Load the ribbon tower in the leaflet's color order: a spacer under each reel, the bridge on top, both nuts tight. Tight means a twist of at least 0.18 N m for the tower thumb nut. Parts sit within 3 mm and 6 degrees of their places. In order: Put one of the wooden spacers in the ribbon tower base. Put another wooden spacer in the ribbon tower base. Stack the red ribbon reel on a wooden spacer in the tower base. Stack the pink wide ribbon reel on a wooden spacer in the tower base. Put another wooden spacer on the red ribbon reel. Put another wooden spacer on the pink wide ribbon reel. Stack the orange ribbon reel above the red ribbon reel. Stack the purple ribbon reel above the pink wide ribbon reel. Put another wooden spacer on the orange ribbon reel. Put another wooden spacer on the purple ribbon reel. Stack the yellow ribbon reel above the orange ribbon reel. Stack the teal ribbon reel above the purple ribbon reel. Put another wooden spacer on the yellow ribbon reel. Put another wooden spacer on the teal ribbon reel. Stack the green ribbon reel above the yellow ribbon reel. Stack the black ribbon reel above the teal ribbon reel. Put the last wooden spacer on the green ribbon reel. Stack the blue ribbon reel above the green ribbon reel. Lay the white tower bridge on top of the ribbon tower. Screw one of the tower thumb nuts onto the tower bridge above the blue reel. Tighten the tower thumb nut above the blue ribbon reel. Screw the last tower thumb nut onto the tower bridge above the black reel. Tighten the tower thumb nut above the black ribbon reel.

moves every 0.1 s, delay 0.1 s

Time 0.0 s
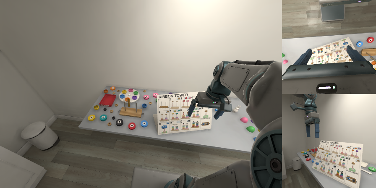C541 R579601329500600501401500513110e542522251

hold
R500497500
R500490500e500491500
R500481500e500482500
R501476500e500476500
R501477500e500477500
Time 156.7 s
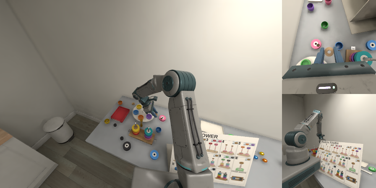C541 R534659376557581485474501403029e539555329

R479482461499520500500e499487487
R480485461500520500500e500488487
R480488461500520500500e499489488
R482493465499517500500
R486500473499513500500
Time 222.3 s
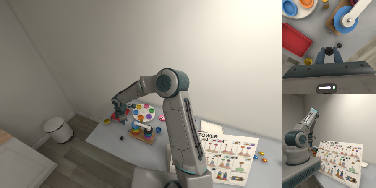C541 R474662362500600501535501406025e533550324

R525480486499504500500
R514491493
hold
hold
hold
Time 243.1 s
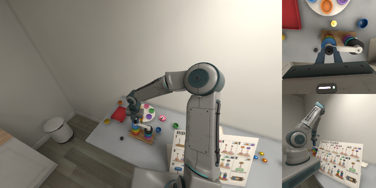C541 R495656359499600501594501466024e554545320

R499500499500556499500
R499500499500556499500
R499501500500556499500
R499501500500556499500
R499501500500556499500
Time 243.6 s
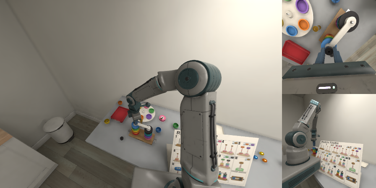C541 R495656359500600501524501403024e544540314

R499501500499556499500
R499500500500556499500
R499500500500556499500
R499500500500557499500
R499500500500557499500
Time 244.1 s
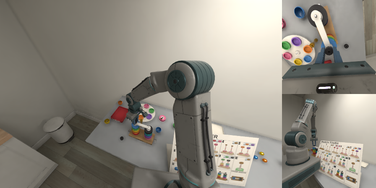C541 R495656359500600500433501426024e536537309

R499500500500556499500
R499500500500556499500
R500500500500556499500
R500500500500556499500
R500500500500556499500
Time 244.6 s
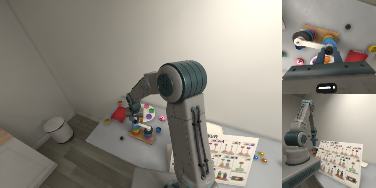C541 R495656359500600500401500515024e529536306

R500500500500556499500
R500500500500556498500
R500500500500556498500
R500500500500556499500e489501495
R500500500499556499500
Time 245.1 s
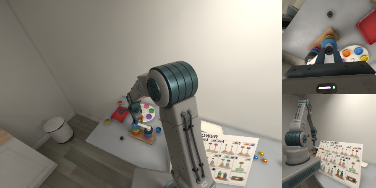C541 R495656359499600500458500591024e522536302

R500500500499556499500
R500500500499556499500
R500500500499554499500
R500500499499545499500
R500500499499534499500
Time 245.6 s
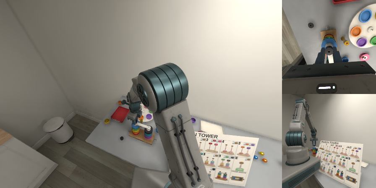C541 R495656359499600500551500586024e516537299

R500500499499519499500
hold
hold
hold
R500500499500499500515
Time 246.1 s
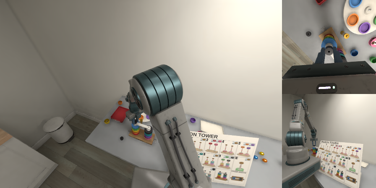C541 R495656359499600500576500565024e514537298

R500500499500499500510
R501500500
hold
R501500501499494500500
R500500500500484500500
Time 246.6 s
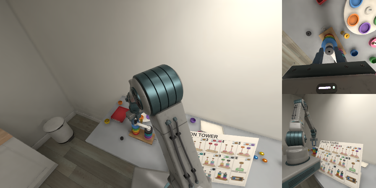C541 R495656359499600500575500566034e514537298

R500500500500470500500
R500500499500456500500
R500499500500447501500
R500500500500444501500
R500500500500444501500
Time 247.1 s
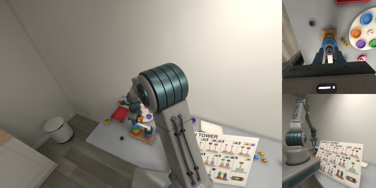C541 R495656359500600500527500596034e518536300

R500500500499444500500
R500499500499444500500
R500500500500444500500
R501500500500444501500
R501500500500444501500
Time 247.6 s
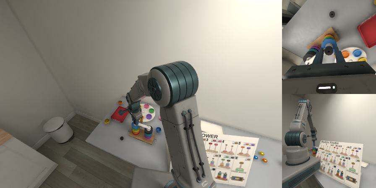C541 R495656359500600500435501576034e524536303

R501500500499444501500
R500500500499444500500
R500500500500444500500
R500500500500444501500
R500500499500444501500
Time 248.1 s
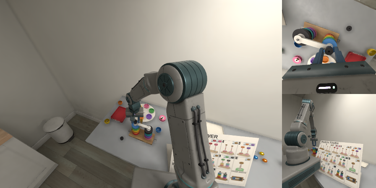C541 R495656359501600500401501488034e531537307

R500500500500444500500
R500500500500444500500e517504509
R500500500499444500500
R501499500499444501500
R500499500500444501500
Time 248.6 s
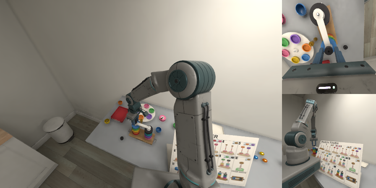C541 R495656359501600501447501415034e539538311

R500500500500444501500
R500500500500444500500
R500500501500444500500
R500500500500444500500
R500500500500445501500
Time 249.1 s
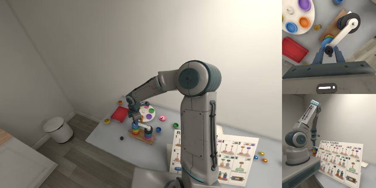C541 R495656359500600501541500409034e547541315

R500500500499444501500
R500500500500444500500
R500500500500444500500
R500500499500444501500
R500500500499444501500
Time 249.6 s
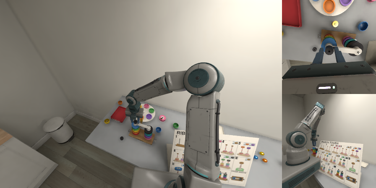C541 R495656359500600500600500493034e556546321

R500500500500450500500
R500500500500461500500e515514511
R500500500500475500500
R501500501500488500500
hold
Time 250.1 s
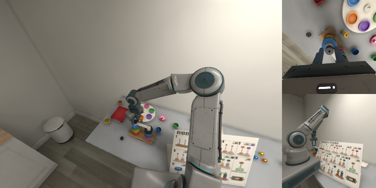C541 R495656359500600500577500564034e564553327

hold
hold
R500500500500500500466
hold
hold
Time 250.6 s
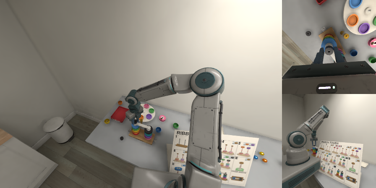C541 R495656359500600500575500566024e564553327

hold
R500500499500502500500
R500500499500511500500
R500500499500523500500
R500500499500538500500
R500500499500549500500
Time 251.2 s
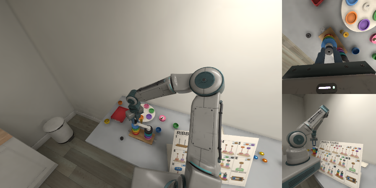C541 R495656359500600500584500554024e563552326

R500500499500555500500
R500500499500557499500
R500500499500557499500
R500501499500557499500
R499501499500557499500
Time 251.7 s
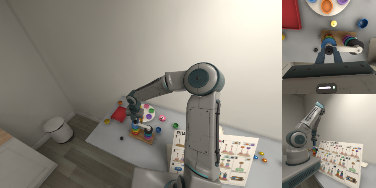C541 R495656359499600500594501466024e554545320

R499501499500557499500
R499501499500556499500
R499501499500556499500
R499501499500556499500
R499501500499556499500
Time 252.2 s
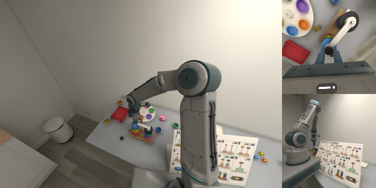C541 R495656359500600501524501403024e544540314

R499501500499557499500
R499501500500557499500
R499501500500556499500
R499501500500556500500
R499501500500557500500
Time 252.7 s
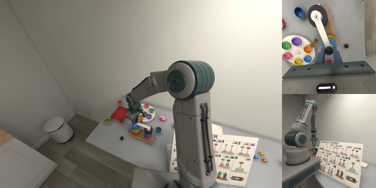C541 R495656359500600500433500426024e536537309

R499501500500557499500
R499500500500556499500
R500500500500556499500
R500500500500556499500
R500500500500556499500e489500495
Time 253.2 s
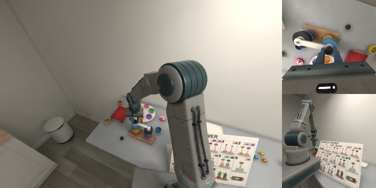C541 R495656359500600500401500515024e529536305

R500500500500556498500
R500500500500556498500
R500500500500556498500
R500500500500556499500
R501500500500556499500
